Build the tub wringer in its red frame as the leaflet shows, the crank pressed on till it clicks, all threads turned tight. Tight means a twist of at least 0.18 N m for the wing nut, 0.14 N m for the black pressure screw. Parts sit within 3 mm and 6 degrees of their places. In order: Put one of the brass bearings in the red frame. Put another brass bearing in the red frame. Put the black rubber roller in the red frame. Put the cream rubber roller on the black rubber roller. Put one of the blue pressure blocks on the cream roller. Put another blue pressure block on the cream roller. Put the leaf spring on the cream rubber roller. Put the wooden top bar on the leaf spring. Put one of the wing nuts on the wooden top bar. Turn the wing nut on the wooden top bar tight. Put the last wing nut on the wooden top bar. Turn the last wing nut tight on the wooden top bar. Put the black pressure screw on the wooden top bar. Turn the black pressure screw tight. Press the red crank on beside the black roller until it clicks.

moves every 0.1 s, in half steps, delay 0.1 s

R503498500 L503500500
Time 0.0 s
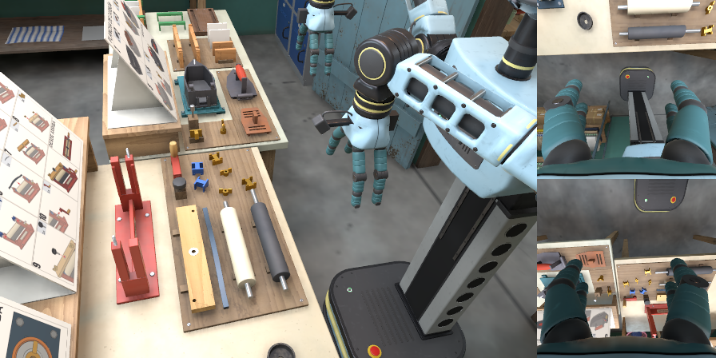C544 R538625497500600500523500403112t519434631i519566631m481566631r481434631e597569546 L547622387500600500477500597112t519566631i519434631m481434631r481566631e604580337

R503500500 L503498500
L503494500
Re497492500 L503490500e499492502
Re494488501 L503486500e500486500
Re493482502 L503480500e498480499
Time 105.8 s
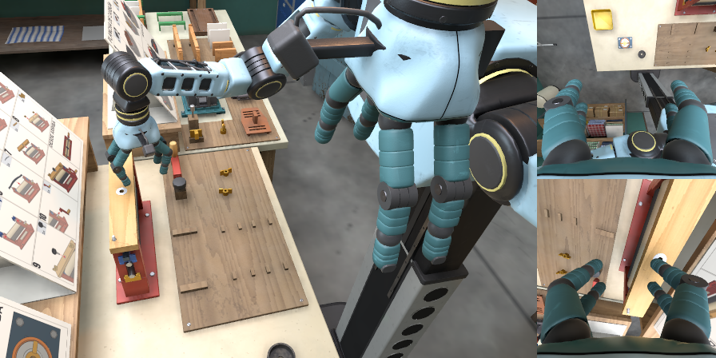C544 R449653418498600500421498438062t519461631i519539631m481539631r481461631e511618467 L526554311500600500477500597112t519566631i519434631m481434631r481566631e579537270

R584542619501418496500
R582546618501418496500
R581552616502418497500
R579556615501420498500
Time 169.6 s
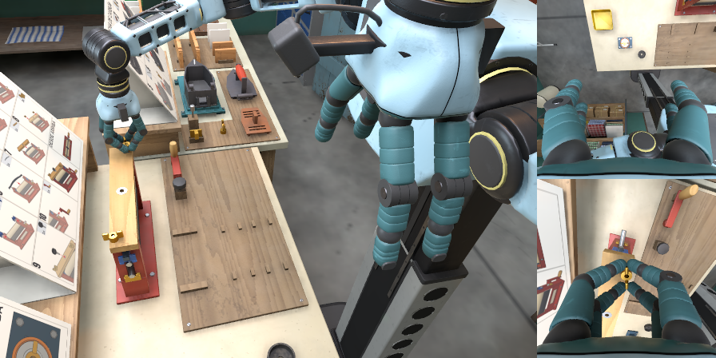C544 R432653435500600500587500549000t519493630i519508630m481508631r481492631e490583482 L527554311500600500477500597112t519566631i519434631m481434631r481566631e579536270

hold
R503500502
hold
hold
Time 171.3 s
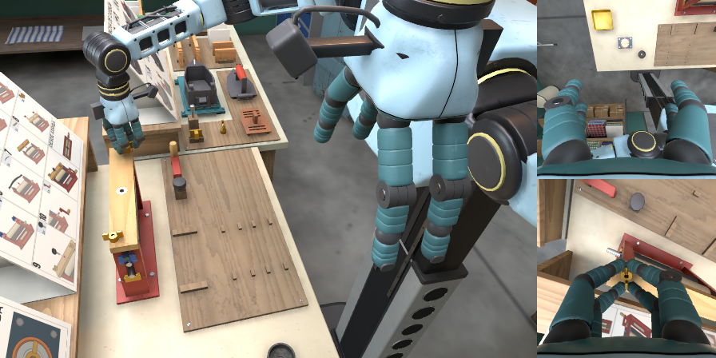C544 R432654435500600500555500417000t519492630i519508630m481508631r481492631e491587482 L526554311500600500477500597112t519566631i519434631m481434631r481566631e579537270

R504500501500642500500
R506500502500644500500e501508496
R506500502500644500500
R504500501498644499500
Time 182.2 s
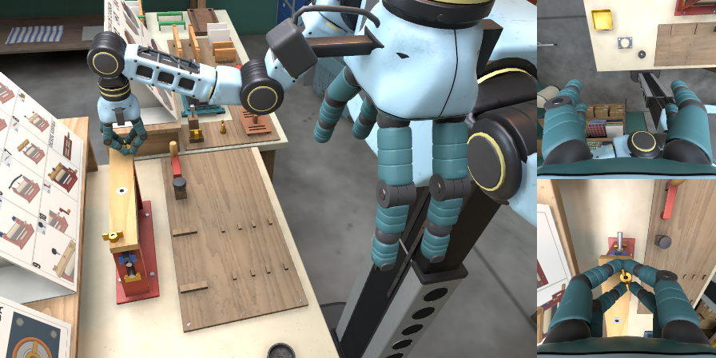C544 R432655435500600500595500531000t519489630i519503629m481511631r481495630e506618446 L526554311500600500477500597112t519566631i519434631m481434631r481566631e579537270

Rt499508498i500491496m500486494r500511495e499498492
R504498498502496501500t500503499i500497498m500495498r500504498
R504498498500490500500t500499500i500501500m500501500r500499500e501498486
R504498498500482500500t500497499i500503500m500504500r500497500e499498487
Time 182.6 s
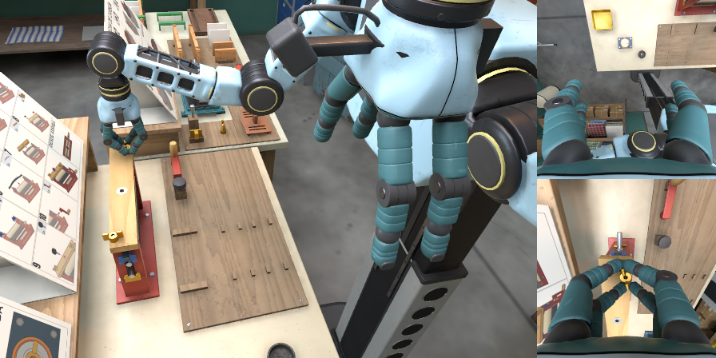C544 R432655435500600500595500531000t519488631i519503629m481511631r481494630e506618445 L526554311500600500477500597112t519566631i519434631m481434631r481566631e579537270

R503498500500466500500t500495500i500505500m500506500r500496500
R503498500500444500500t500490500i500517501m500509500r500486500
R502498501500412500500t499491501i500517501r500485500
R500498500499382502500t499496501i500512501e489494552
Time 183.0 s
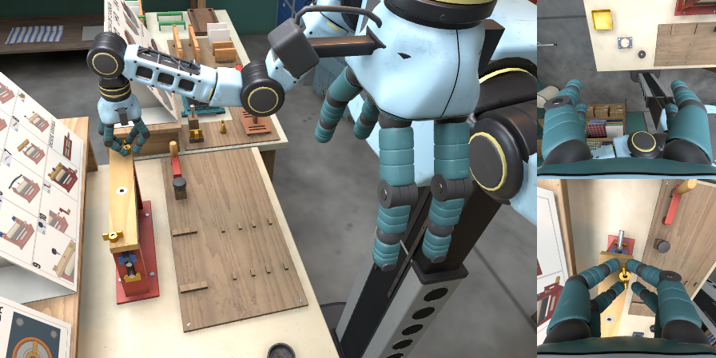C544 R432655435500600501585500553016t519481630i519513630m481517631r481485631e506618445 L526554311500600500477500597112t519566631i519434631m481434631r481566631e579537270

R500498503499362502500r500496500
R502500504500354500500
R503500502498352499500m500501500r500502500
R502498501498352499500
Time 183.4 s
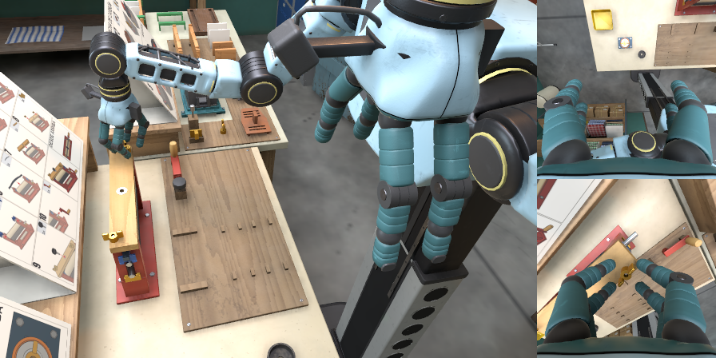C544 R432655435499600501530499595026t518479631i519521631m481520631r481478631e505617453 L526554311500600500477500597112t519566631i519434631m481434631r481566631e579537270

R502498501497354500500
R500498503497354500500
R502498501498354499500
R502498501498354499500e482472541
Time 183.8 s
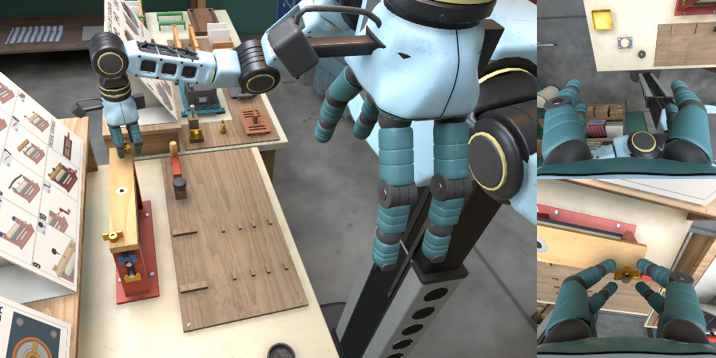C544 R432655435499600500444499583026t518479631i519521631m481521631r481479631e503614461 L526554311500600500477500597112t519566631i519434631m481434631r481566631e579537270

R502498501498354499500
R500500503498354499500
R500500503498354499500
R502498501498354499500
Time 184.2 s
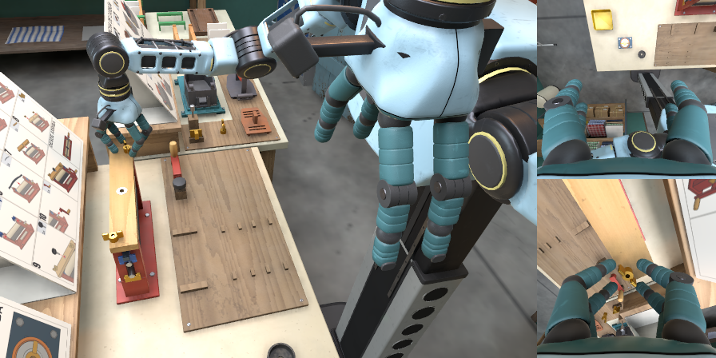C544 R432655435500600500400500498026t518479631i519521631m481521631r481479631e500608469 L526554311500600500477500597112t519566631i519434631m481434631r481566631e579537270

R502498501498352499500
R503498502498352499500
R503498502500354500500
R503498502500354500500
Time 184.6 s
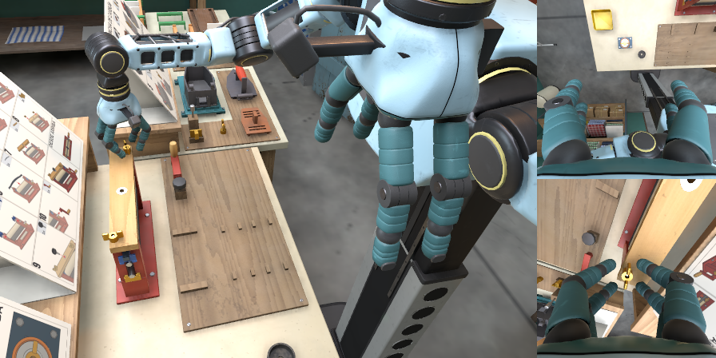C544 R432655435501600500439500420026t518479631i519521631m481521631r481479631e498604473 L526554311500600500477500597112t519566631i519434631m481434631r481566631e579537270

R502498501500354500500
R502500501498354499500
R500498500498354499500
R502498501500354500500
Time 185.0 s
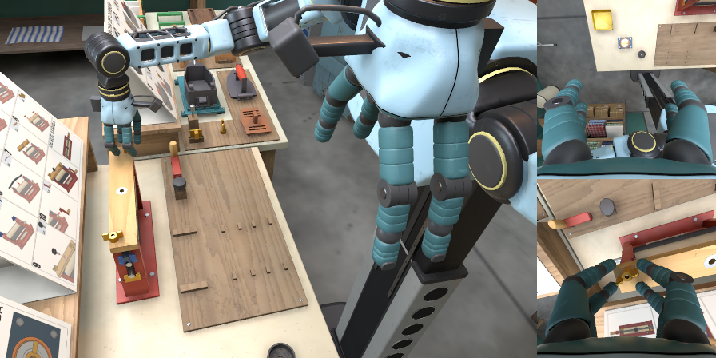C544 R432655435501600500523500403026t518479631i519521631m481521631r481479631e496600476 L526554311500600500477500597112t519566631i519434631m481434631r481566631e579537270

R502498501500354500500
R503500502500354500500
R502498501500352500500
R503498500500352500500
